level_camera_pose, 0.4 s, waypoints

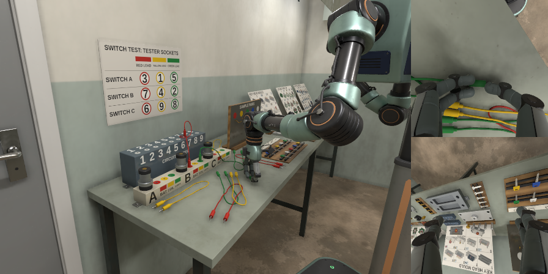R 651 196 1329, -11 89 43, -78 19 -60, 126, tips 0 -75 146, 12 74 147, -12 74 147. L 183 413 846, 0 100 0, 14 0 -99, 15, tips 0 17 129, 12 -15 131, -12 -15 131. Base. Camera 420, 0 28 96, 100 -1 0
R663549582489589543422519440126t500500500i500500500m500500500 L546603461500600500514500401015t500500500i500500500m500500500 B500500500

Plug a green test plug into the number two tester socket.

L546604470500600500506500400014t500500502
